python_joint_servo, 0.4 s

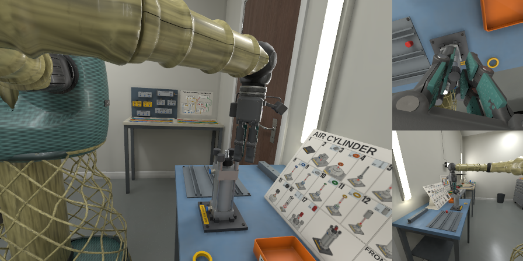R joints 100 71 82 109 94 91 69, 676 -436 219, 0 0 -100, -52 -85 0, 20. Torso joints 712. Base. Camera 471 -862 376, 16 96 -22, 99 -15 6
arm.servo_j([1.750, 1.232, 1.436, 1.894, 1.638, 1.590, 1.208])
arm.gripper.move(0.020)
torso.move(0.712)
base.move(0.000, 0.000, 0.000)

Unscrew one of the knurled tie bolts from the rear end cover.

arm.servo_j([1.753, 1.213, 1.428, 1.904, 1.638, 1.580, 0.390])
arm.gripper.move(0.010)
